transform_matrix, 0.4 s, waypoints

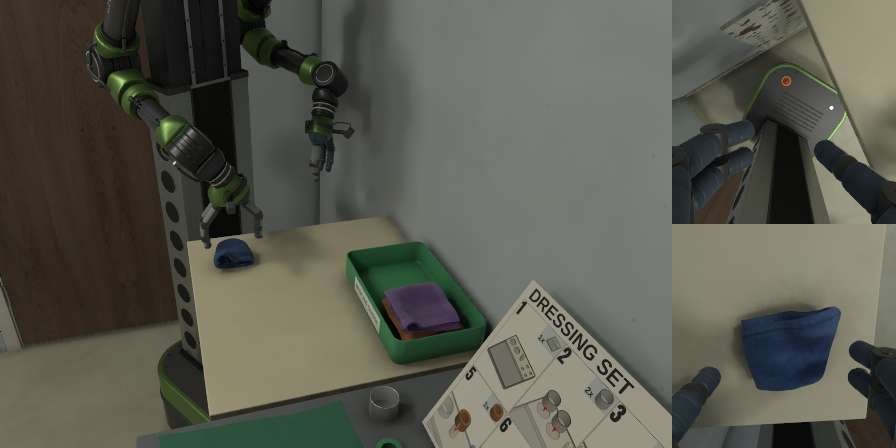R 202 -167 888, 0 0 -100, -50 -86 0, 99, tips 0 -59 146, 12 58 147, -12 58 147. L 171 158 937, 0 0 -100, 42 -91 0, 46, tips 0 32 146, 12 -31 146, -12 -31 147. Base. Camera 1097 -832 1564, -57 65 -50, 74 67 2
right matrix: 0.863 -0.504 0.001 0.202 -0.504 -0.863 0.003 -0.167 0.000 -0.003 -1.000 0.888; gripper: 0.099; thumb: 0.000 -0.059 0.146; index: 0.012 0.058 0.147; middle: -0.012 0.058 0.147
left matrix: 0.907 0.420 -0.004 0.171 0.420 -0.907 -0.001 0.158 -0.004 -0.001 -1.000 0.937; gripper: 0.046; thumb: 0.000 0.032 0.146; index: 0.012 -0.031 0.146; middle: -0.012 -0.031 0.147
base: 0.000 0.000 0.000

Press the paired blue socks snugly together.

right matrix: 0.863 -0.505 0.002 0.201 -0.505 -0.863 0.002 -0.168 0.001 -0.003 -1.000 0.843; gripper: 0.100
left matrix: 0.907 0.420 -0.005 0.171 0.420 -0.907 -0.001 0.158 -0.005 -0.001 -1.000 0.937; gripper: 0.047
